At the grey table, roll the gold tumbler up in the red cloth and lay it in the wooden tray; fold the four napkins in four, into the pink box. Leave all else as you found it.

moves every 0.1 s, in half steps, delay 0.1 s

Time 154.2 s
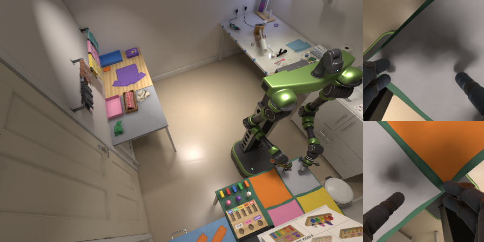C557 R672886353505600498406506534050t500466646i512534647m488533647e617831439 L717892360501600502455502411085t500552646i512449647m488449647e739836460

R473504489501460506500 L517442504
R473504491501460506500 L525444506500498500500
R473508491501462506500 L533448509498498500500
R471512491502462504500 L539452510
R471518489503462506500 L543456512498498500500
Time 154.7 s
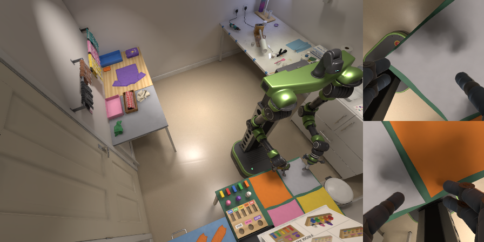C557 R666887351502600499400502506050t500466646i512534647m488533647e623833435 L721880361501600502455502411085t500552646i512449647m488449647e738835461

R477526492500468504500 L543462510
R485534493500478504500 L539470508
R492536499500488502500 L531478507500498500500
R496532498 L525484506
R498520500 L517488504
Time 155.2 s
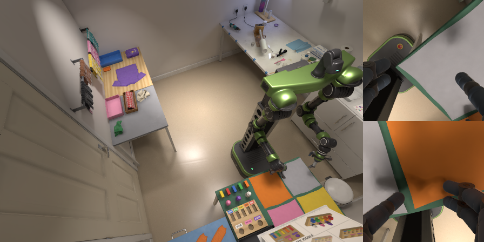C557 R661893349499600500401499484050t500466646i512534647m488533647e626834431 L729872363500600501456501410085t500552646i512449647m488449647e736835463

R500510502
hold
hold
hold
hold
R498506500
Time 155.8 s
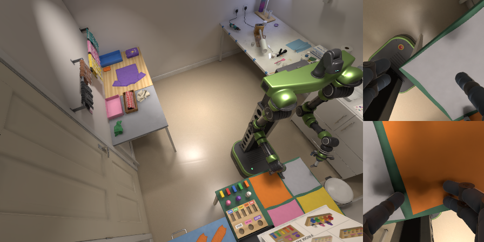C557 R661896349499600500401499484050t500466646i512534647m488533647e626834430 L731870364500600501457501410085t500552646i512449647m488449647e735835463

R498510500
R500514502
R500512502
R500512502
R498510502t500499500
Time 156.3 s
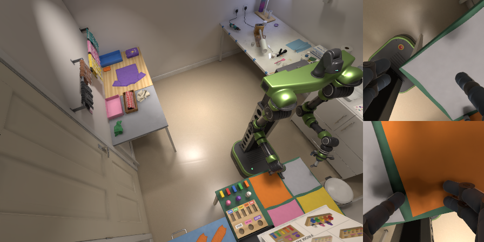C557 R661897349500600500401500484050t500467646i512534647m488534647e626834430 L731870364500600501457501410085t500552646i512449647m488449647e735835463

R498506502i500499500
Rm500499500
Rt500499500
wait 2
Rt500504500i500495500m500495500
R500504502
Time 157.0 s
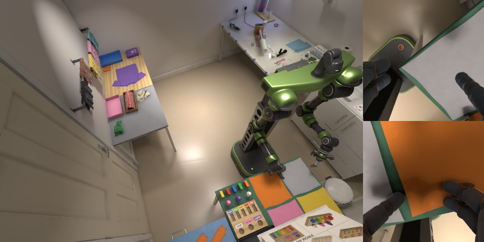C557 R661897349499600500401499484050t500466645i512533646m488533646e626834430 L731870364500600501457501410085t500552646i512449647m488449647e735835463

hold
R500506502t500505500i500495500m500495500
Ri500495500m500495500
Ri500495500m500495500
Rt500499500i500495500m500495500
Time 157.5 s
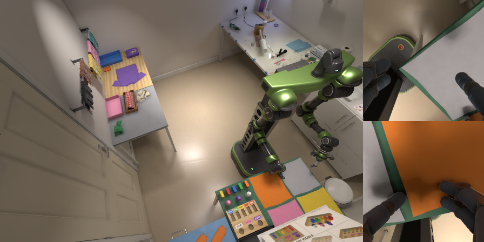C557 R661897349500600500401500484044t500468645i512528647m488529647e626834430 L731870364500600501457501410085t500552646i512449647m488449647e735835463

R498504502t500499500i500495500
Ri500495500m500495500
Ri500495500m500495500
R500506502i500495500m500499500
Ri500495500
Ri500495500
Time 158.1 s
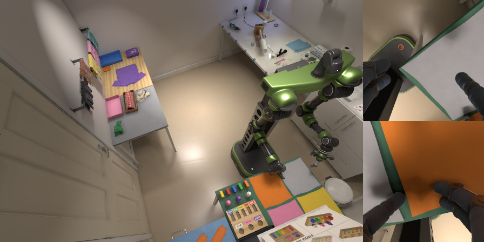C557 R661897349499600500401499484040t500467645i512520647m488528647e626834430 L731870364500600501457501410085t500552646i512449647m488449647e735835463

Ri500495500
R500504502i500495500
Ri500494500
hold
R500506502i500494499
Ri500493499
hold
R502504502
hold
R502506502i500493499
Ri500493499
hold
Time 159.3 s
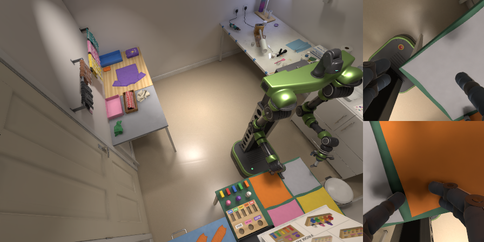C557 R661897349499600499401499484037t500467645i512515647m488528647e626834430 L731870364500600501457501410085t500552646i512449647m488449647e735835463

hold
Ri500493499
R502504502
Ri500493499
Rt500507499i500493497m500495499
Rt500517495i500487494m500487496
Rt500527491i500481491m500479494
Rt500525491i500483492m500481494
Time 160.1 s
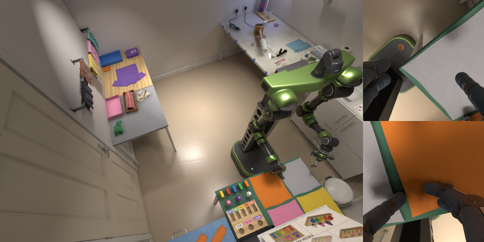C557 R661897349499600500401499484026t500472644i512507645m488523646e626834430 L731870364500600501457501410085t500552646i512449647m488449647e735835463

R500500502t500517494i500486495m500485496
Rt500491507i500508506m500506505
R500500502t500491507i500507506m500506506
Rt500494506m500505505
Rt500500503m500499502
